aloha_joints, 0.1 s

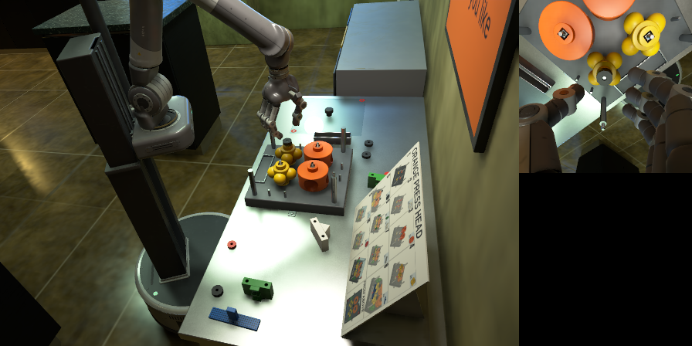R joints 23 12 -1 117 -16 60 122, 475 -177 195, 0 0 -100, -95 -31 0, 59, tips 0 -42 176, 30 39 178, 0 40 179, -30 39 178. Torso joints 730. Base. Camera 294 -1213 863, 5 77 -63, 97 -18 -14
[0.394, 0.209, -0.009, 2.035, -0.282, 1.051, 2.137, 0.39, 0.000, -0.042, 0.176, 0.030, 0.039, 0.178, 0.000, 0.040, 0.179, -0.030, 0.039, 0.178, 0.730, 0.000, 0.000, 0.000]

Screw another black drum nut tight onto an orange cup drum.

[0.393, 0.217, -0.009, 2.027, -0.283, 1.052, 2.139, 0.38, 0.000, -0.042, 0.176, 0.030, 0.039, 0.178, 0.000, 0.040, 0.179, -0.030, 0.039, 0.178, 0.730, 0.004, 0.000, -0.002]
